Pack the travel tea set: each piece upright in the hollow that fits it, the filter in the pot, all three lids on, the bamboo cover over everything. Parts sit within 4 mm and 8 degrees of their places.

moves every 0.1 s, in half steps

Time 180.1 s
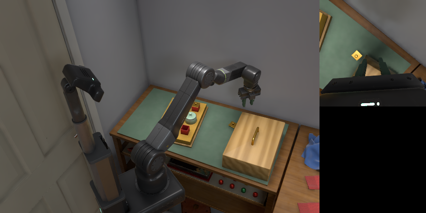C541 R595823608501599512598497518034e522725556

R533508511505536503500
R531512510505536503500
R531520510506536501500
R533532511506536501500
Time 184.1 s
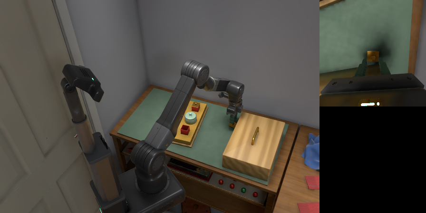C541 R574845600500600500555500583034e517724561

R500504500
hold
hold
hold
R500514496
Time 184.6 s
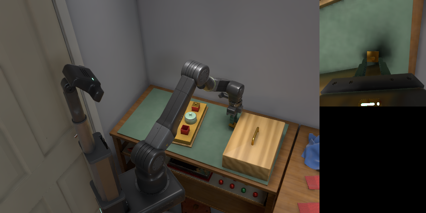C541 R574846601500600500556500583034e517725561

R500530496
R500530496
R499518497
hold
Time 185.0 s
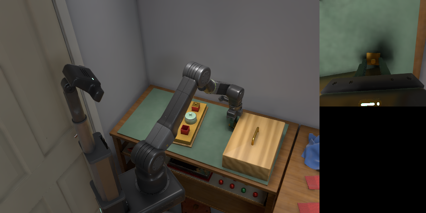C541 R574852600500600500556500583034e519728562

hold
hold
R500484500
R500472500
R499472497
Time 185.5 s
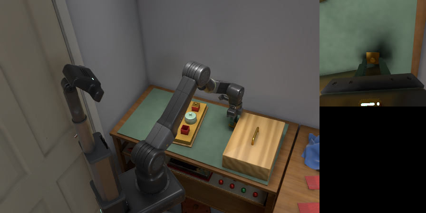C541 R574850601500600500556500583034e518727562

R497482496
R499486497
R498490499
R499494497
